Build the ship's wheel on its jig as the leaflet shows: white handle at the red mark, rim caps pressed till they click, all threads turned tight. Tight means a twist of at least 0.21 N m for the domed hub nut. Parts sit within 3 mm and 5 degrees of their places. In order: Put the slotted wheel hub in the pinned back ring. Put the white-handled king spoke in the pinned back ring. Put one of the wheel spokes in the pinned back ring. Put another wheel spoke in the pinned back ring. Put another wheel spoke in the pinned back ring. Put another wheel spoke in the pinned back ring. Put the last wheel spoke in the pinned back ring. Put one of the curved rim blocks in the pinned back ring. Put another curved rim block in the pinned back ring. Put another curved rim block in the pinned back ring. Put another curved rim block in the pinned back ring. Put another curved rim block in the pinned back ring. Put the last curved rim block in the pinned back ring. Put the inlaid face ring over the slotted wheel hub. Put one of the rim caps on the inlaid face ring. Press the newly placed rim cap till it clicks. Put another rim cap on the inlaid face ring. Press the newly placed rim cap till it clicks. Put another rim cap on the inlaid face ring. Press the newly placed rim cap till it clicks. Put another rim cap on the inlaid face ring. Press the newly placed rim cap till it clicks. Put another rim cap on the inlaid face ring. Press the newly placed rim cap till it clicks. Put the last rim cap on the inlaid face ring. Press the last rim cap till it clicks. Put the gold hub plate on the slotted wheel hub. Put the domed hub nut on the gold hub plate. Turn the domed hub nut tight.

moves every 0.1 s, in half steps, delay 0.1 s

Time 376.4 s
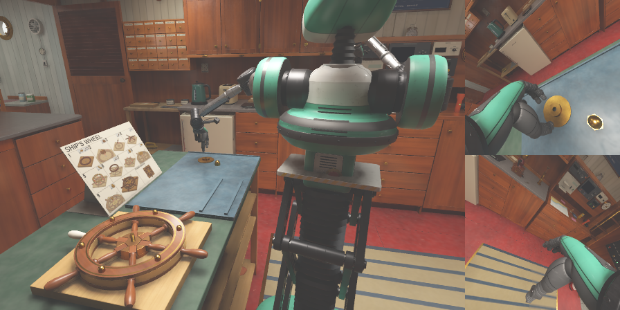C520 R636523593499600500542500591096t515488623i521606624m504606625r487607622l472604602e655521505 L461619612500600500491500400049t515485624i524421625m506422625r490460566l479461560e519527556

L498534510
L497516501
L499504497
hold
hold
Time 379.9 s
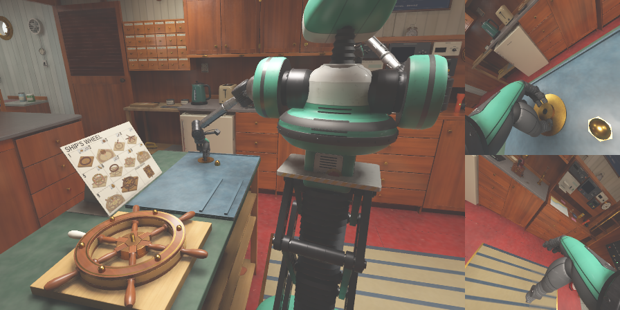C520 R636523593499600500542500591096t515488623i521606624m504606625r487607622l472604602e655521505 L462634614501600500489501401032t515479624i523432625m506432625r490460565l479461558e513539554

Lt501478494i499511497m499511496r500500497
Lt501477494m499512496l500500498
Lt502476494i499512497m500513496r500500497l500500498
Lt502475493m500513495l500500498
Lr500500497l500499498
L501484498t502473493i498512497m500514495r499499498l500499498
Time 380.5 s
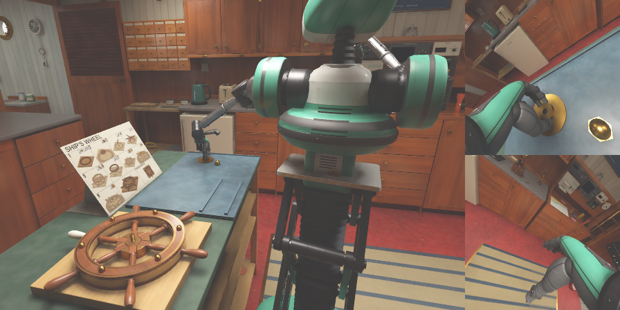C520 R636523593499600500542500591096t515488623i521606624m504606625r487607622l472604602e655521505 L462634614501600501489501401030t515479624i524434625m506433625r491460559l479460554e513539554

L501456498t502473492i498512496r499499498l500499498
L499426491t502471491i498513496m499515494
L497406475500498500500t503468489i497515495m499517493r500499499l500499499
L491416445
L485444411500496500500r500498499e520456504
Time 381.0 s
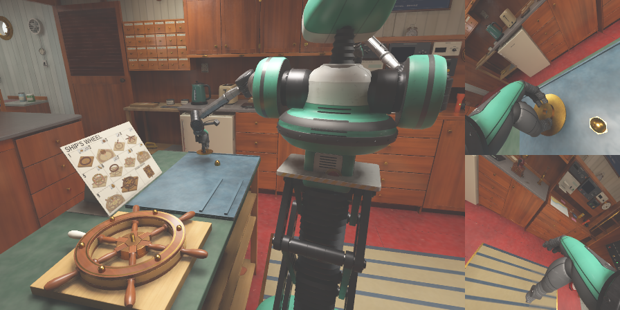C520 R636523593499600500542500591096t515488623i521606624m504606625r487607622l472604602e655521505 L461618611501600501490501401030t515478624i524434625m506433626r490459557l478458551e518529556

L480470387498494499500e513470501
L478486380498494499500
L478496375498494499500
L478494375500494500500
L478494375498494499500
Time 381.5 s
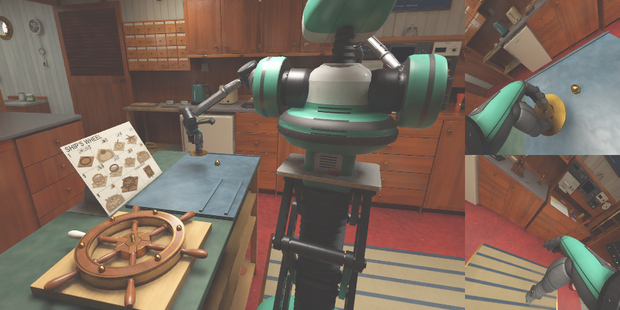C520 R636523593499600500542500591096t515488623i521606624m504606625r487607622l472604602e655521505 L456612581500600501495501400030t515478624i524434625m506433626r490457556l478458551e520520556

L478494375498494499500
L478494375498492499500e456512492
L476494375500492500500e452516490
L477496377500492500500e442522484
L477494377498492499500
